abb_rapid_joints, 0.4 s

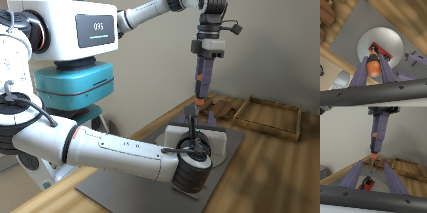R joints 62 39 -75 61 -17 76 -103, 517 -77 162, -14 99 -4, 99 14 0, 60. L joints 115 11 -111 75 119 -82 93, 502 32 198, -1 -1 -100, 57 -82 1, 29. Torso joints 320. Base. Camera 600 -634 416, -31 87 -39, 94 35 3
T_ROB_R: MoveAbsJ [61.9,39.0,-75.3,61.2,-16.8,76.4,-103.3], vmax, fine, tool0;
T_ROB_R: g_MoveTo 59.8;
T_ROB_L: MoveAbsJ [114.7,10.7,-110.5,75.3,118.6,-82.0,92.8], vmax, fine, tool0;
T_ROB_L: g_MoveTo 29.0;
Set_torso [320.2];
Set_base [0.0,0.0,0.0];

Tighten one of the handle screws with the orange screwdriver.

T_ROB_R: MoveAbsJ [61.8,38.8,-75.4,61.0,-16.8,76.5,-103.5], vmax, fine, tool0;
T_ROB_L: MoveAbsJ [116.5,10.2,-114.2,76.3,121.0,-78.8,120.4], vmax, fine, tool0;
T_ROB_L: g_MoveTo 0.5;
Set_base [-0.1,0.0,0.0];
